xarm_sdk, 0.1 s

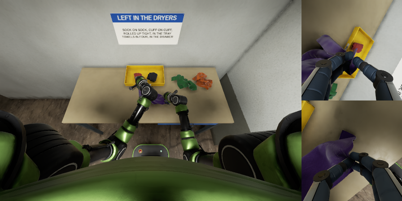R 518 -137 976, 24 0 -97, -68 -72 -17, 0, tips 0 -5 146, 12 5 147, -12 5 147. L 580 95 1141, 52 27 -81, 71 39 59, 0, tips 0 10 147, 12 -4 147, -12 -7 148. Base. Head 0 63. Camera 96 0 1813, 45 0 -89, 0 -100 0
right.set_servo_cartesian([517.9, -137.1, 976.3, -170.1, -10.2, -45.2])
right.set_gripper_position(0)
right.move_thumb(0.0, -5.0, 145.8)
right.move_index(11.5, 4.9, 147.2)
right.move_middle(-11.5, 5.5, 147.4)
left.set_servo_cartesian([579.5, 95.0, 1140.6, 143.9, 0.4, 118.2])
left.set_gripper_position(0)
left.move_thumb(0.0, 10.4, 146.8)
left.move_index(11.5, -4.4, 147.4)
left.move_middle(-11.5, -7.3, 148.3)
base.move(0.0, 0.0, 0.0)
head.move(0.0, 63.0)

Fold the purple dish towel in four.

right.set_servo_cartesian([510.6, -142.9, 1020.5, -168.8, -15.7, -40.0])
right.move_thumb(0.0, 20.2, 131.3)
right.move_index(11.5, -15.0, 136.8)
right.move_middle(-11.5, -14.6, 136.8)
left.set_servo_cartesian([553.8, 125.1, 1149.6, 142.7, 0.2, 116.2])
left.move_thumb(0.0, -17.5, 131.2)
left.move_index(11.5, 16.0, 136.2)
left.move_middle(-11.5, 16.1, 136.3)
head.move(0.1, 63.0)
